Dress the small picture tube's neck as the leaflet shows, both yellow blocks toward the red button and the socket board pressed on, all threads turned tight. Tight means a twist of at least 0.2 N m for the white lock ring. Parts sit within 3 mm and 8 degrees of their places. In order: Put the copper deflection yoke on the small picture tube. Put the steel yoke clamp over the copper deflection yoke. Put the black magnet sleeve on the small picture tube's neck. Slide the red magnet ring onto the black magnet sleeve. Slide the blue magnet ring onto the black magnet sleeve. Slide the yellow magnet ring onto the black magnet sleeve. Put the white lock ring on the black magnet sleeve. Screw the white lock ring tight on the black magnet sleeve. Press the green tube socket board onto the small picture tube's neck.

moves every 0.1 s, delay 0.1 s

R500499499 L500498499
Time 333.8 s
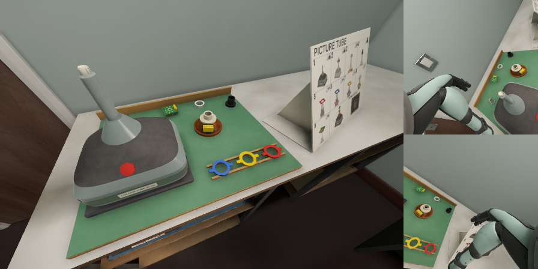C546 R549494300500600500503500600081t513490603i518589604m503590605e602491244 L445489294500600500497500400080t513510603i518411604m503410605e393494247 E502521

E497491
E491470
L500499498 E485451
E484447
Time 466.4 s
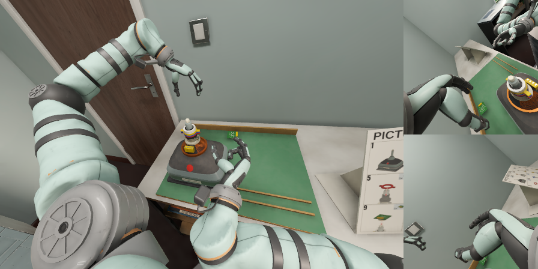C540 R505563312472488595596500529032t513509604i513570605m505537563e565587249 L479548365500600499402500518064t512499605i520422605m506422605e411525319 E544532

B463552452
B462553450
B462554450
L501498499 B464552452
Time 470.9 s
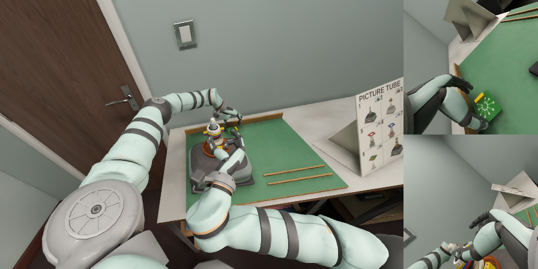C541 R504562319473488595596500528032t513509604i513570605m505537563e561578253 L523615396500600500402500482064t512499605i520422605m506422605e455549340 E544532

L500514497
L500513498
L500510498
L500507498500501500500
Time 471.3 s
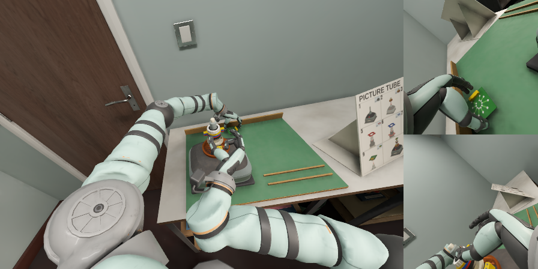C541 R504562319473488595596500527032t513509604i513570605m505537563e561578252 L523621396500600500402500482064t512499605i520422605m506422605e456553340 E544532

hold
hold
hold
Lt500495500i500505500m500506500
Lt500489500i500511500m500511500
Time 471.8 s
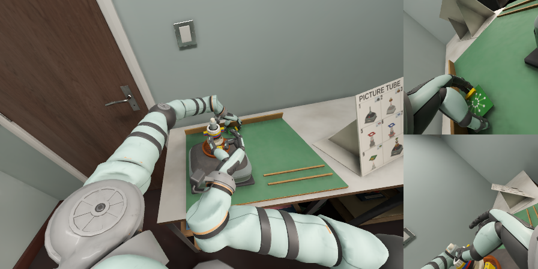C541 R504562319473488595596500527032t513509604i513570605m505537563e561578252 L523623396500600500402500483064t512499605i520422605m506422605e457555340 E544532

Lt500489500i500511500m500511500
Lt500497500i500501500m500501500
Lt501493500i499500500m500501499
Lt501487499i499503500m500504499
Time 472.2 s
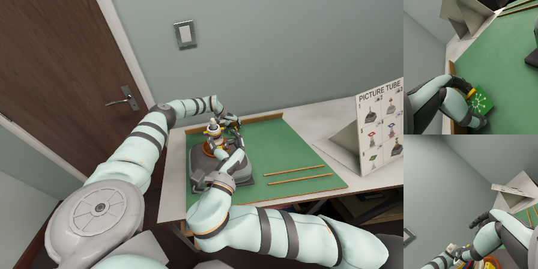C541 R504562319473488595596500528032t513509604i513570605m505537563e561578253 L523623396500600500402500483053t512494605i520428606m506428606e457555340 E544532

Lt501487499i499505500
Lt500486499i500507500m499508499
Li500508500m499509499
hold
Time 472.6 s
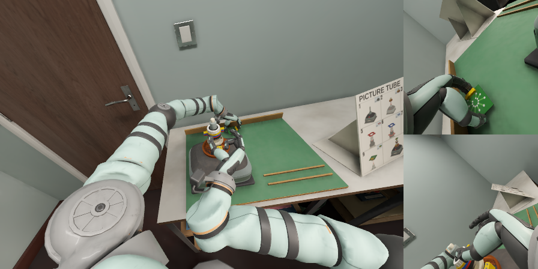C541 R504562319473488595596500527032t513509604i513570605m505537563e561578253 L523623396500600500402500483051t513492605i520428606m505428605e457555340 E544532

Lm500508499
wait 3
Lt500493500i500503500m500504500
Lt500499500i499500500m499500500
Lt500501500i500499500m500499500
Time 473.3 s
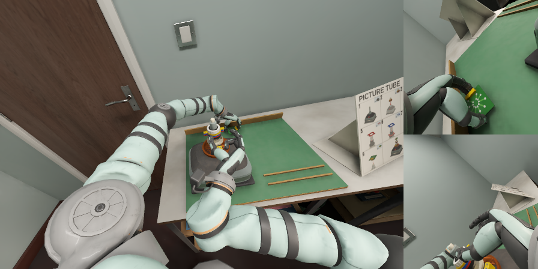C541 R504562319473488595596500527032t513509604i513570605m505537563e561578253 L523623396500600500402500483050t512492605i520429606m505429605e457555340 E544532

Lt500502500i500498500m500498500
Lt500502500i500498500m500498500
Lt500503500i500497500m500497500
Lt500506500i500494500m500494500
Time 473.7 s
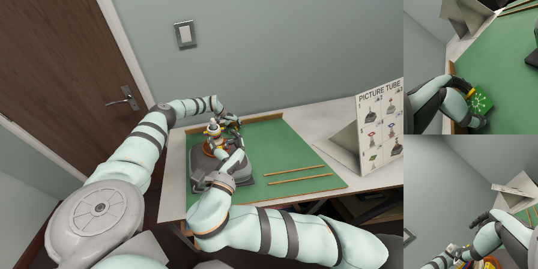C541 R504562319473488595596500527032t513509604i513570605m505537563e561578253 L523623396500600500402500483055t512494605i520427606m505427605e457555340 E544532

Lt500505500i500495500m500495500
Li500498500
hold
R501498495 L500493498
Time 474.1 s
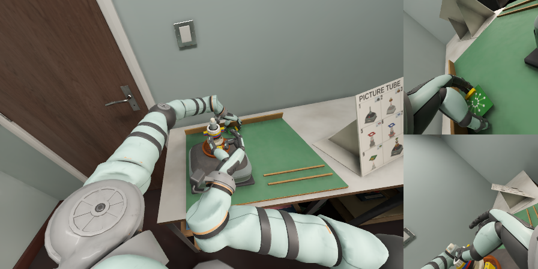C541 R504562319473488595596500528032t513509604i513570605m505537563e561578253 L523623396500600500402500483065t512499605i520422606m505422605e457555340 E544532

R503497490e506497499 L500484498
R503498490500499501500e507495500 L499476497
R501501495e504494501 L499471497500499500500
R499502501e501492503 L499481498
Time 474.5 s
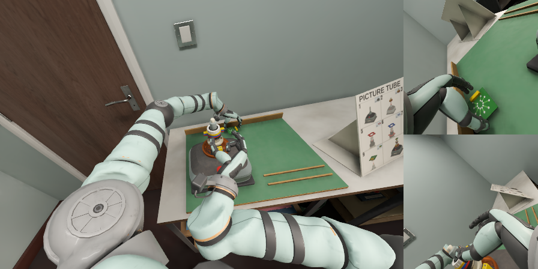C541 R504562316472488595596500528032t513509604i513570605m505537563e563578252 L523618396500600500402500483065t512500605i520422606m505422605e455551340 E544532

R498500506e499489505 L500497498
R498498506e498490504 L500506499
hold
R500498499
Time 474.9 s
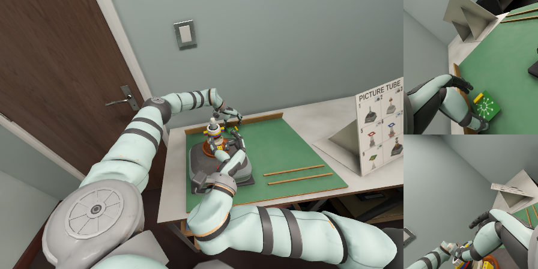C541 R504563319472488595596501528032t513509604i513570605m505537563e562574254 L523615396500600500402500482065t512500605i520422606m505422605e455550340 E544532

hold
hold
hold
L500505498
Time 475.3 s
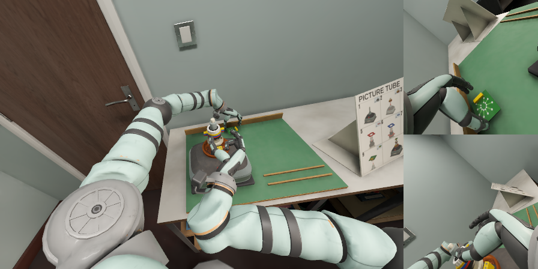C541 R504563319472488595596501528032t513509604i513570605m505537563e562574254 L523615396500600500402500482065t512500605i520422606m505422605e455550340 E544532

L500511498501499501500
L500513498
L500512498
L500509498
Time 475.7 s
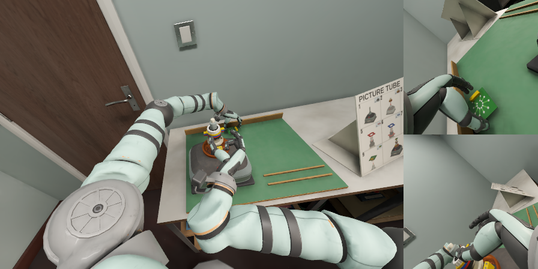C541 R504563319472488595596501528032t513509604i513570605m505537563e562574254 L523620396499600500402499481065t512500605i520422606m505422605e456552340 E544532

L500506498
L500502498
hold
L499498498
